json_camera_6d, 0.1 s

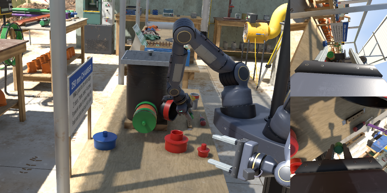R 238 103 1817, 45 66 60, 22 -73 64, 26. L 214 163 1060, -78 -22 59, 15 -98 -17, 69. Base. Camera 1420, 4 -95 -30
{"right": {"position": [0.238, 0.103, 1.817], "rotation": [-0.867, 0.152, 0.474, 0.223, -0.732, 0.644], "gripper": 0.026}, "left": {"position": [0.214, 0.163, 1.060], "rotation": [-0.608, 0.042, -0.793, 0.148, -0.975, -0.165], "gripper": 0.069}, "base": [0.000, 0.000, 0.000]}

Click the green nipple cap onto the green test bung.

{"right": {"position": [0.216, 0.105, 1.794], "rotation": [-0.875, 0.253, 0.413, 0.067, -0.781, 0.620], "gripper": 0.000}, "left": {"position": [0.214, 0.163, 1.060], "rotation": [-0.608, 0.042, -0.793, 0.148, -0.975, -0.166], "gripper": 0.069}, "base": [0.000, 0.000, 0.000]}
